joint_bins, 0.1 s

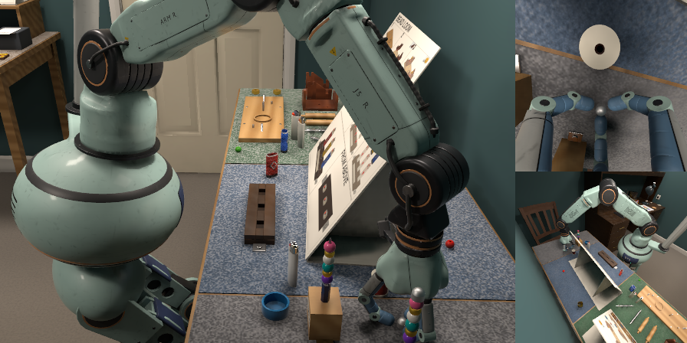R joints 59 51 79 11 46 -30, 278 -518 -1, 1 0 -100, 80 -60 0, 22, tips 0 -19 133, 17 10 133, -17 9 132. Torso joints 248. Base. Camera -106 -951 548, 30 83 -47, 94 -34 0

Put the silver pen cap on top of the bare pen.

128 128 128 128 128 128 32 128 132 128 125 126 128 131 127 128 128 128 128 128
